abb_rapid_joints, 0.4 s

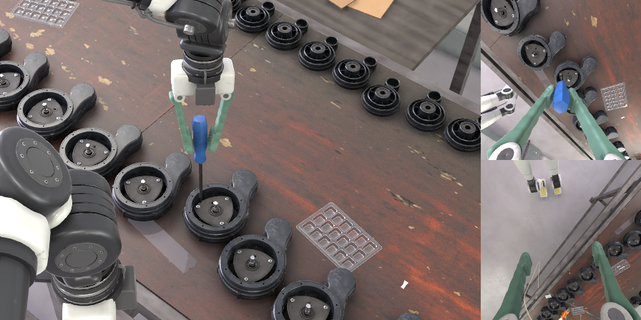R joints 156 -9 -92 87 -83 39 -172, 425 86 405, 0 0 -100, 0 100 0, 124. L joints -31 131 30 73 -63 37 21, 575 575 194, -4 -13 -99, 100 1 -4, 23. Torso joints 465. Camera 503 -343 1241, 10 64 -77, 99 -12 3
T_ROB_R: MoveAbsJ [156.3,-9.1,-92.2,86.9,-82.7,39.3,-172.0], vmax, fine, tool0;
T_ROB_R: g_MoveTo 124.0;
T_ROB_L: MoveAbsJ [-30.6,130.7,30.4,73.3,-62.7,37.2,21.0], vmax, fine, tool0;
T_ROB_L: g_MoveTo 23.0;
Set_torso [465.2];

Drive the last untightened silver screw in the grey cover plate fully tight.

T_ROB_R: MoveAbsJ [156.2,-9.2,-92.2,86.9,-82.7,39.3,-172.0], vmax, fine, tool0;
T_ROB_L: MoveAbsJ [-34.8,128.7,39.5,70.3,-70.1,33.7,64.0], vmax, fine, tool0;
T_ROB_L: g_MoveTo 0.0;
